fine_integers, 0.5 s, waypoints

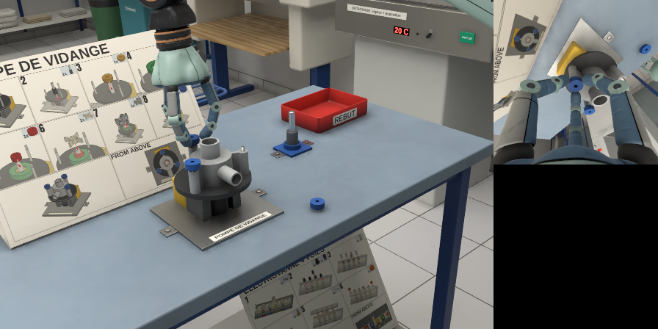R 534 279 131, -16 1 -99, -98 -9 16, 26, tips 0 -20 145, 18 10 147, -19 11 147. Base. Camera -247 751 514, 72 -54 -44, -62 -78 -5
53364,27910,13145,22407,-20446,-1892,2571,0,-2008,14545,1790,1034,14678,-1894,1084,14680,0,0,0

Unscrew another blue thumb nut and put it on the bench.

53375,27902,13451,7754,-28788,-717,2958,0,-2183,14650,1988,1138,14681,-1951,1090,14677,3,-3,-1
